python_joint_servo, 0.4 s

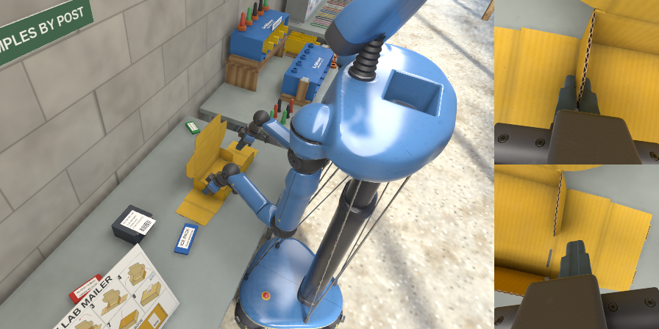R joints 0 -4 117 5 -90 -25, 482 -193 87, 39 9 -92, 42 -90 9, 0. L joints -23 -5 103 -14 -69 26, 498 91 22, 53 1 -85, 3 -100 0, 6. Torso joints 704. Base. Camera -37 954 1207, 27 -66 -70, -88 -46 9
right.servo_j([-0.004, -0.076, 2.042, 0.093, -1.567, -0.434])
right.gripper.move(0.000)
left.servo_j([-0.402, -0.083, 1.794, -0.238, -1.202, 0.456])
left.gripper.move(0.006)
torso.move(0.704)
base.move(0.000, 0.000, 0.000)

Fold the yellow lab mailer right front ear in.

right.servo_j([0.062, -0.112, 2.076, 0.105, -1.574, 0.220])
left.servo_j([-0.409, -0.090, 1.781, -0.252, -1.175, 0.470])
left.gripper.move(0.000)
